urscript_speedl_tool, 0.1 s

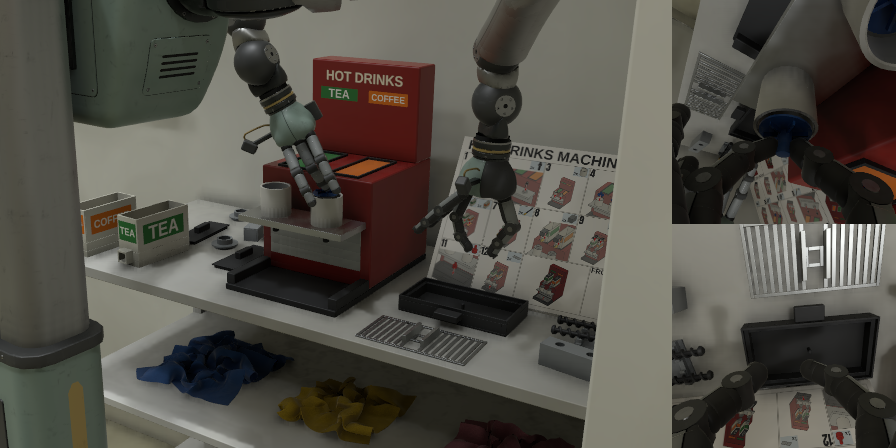R 242 428 1251, -4 100 1, -84 -4 54, 25, tips 0 -22 145, 23 103 129, 0 21 146, -23 103 129. L -15 357 1377, 49 87 -2, 3 1 100, 6, tips 0 12 144, 23 -78 145, 0 -11 146, -23 -78 145. Base. Camera 576, 0 30 95, 100 -2 0

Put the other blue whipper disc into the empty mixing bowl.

speedl(in_tool([0.000, 0.000, 0.000, 0.00, 0.00, 0.00]), a=5) # right
rq_move(205) # right
set_thumb([0.000, 0.000, 0.000]) # right
set_index([0.000, 0.000, 0.000]) # right
set_middle([0.000, 0.000, 0.000]) # right
set_ring([0.000, 0.000, 0.000]) # right
speedl(in_tool([0.006, 0.001, 0.021, 0.00, 0.00, 0.00]), a=5) # left
rq_move(255) # left
set_thumb([0.000, 0.000, 0.000]) # left
set_index([0.000, 0.000, 0.000]) # left
set_middle([0.000, 0.000, 0.000]) # left
set_ring([0.000, 0.000, 0.000]) # left
set_base([0.000, 0.000, 0.00])
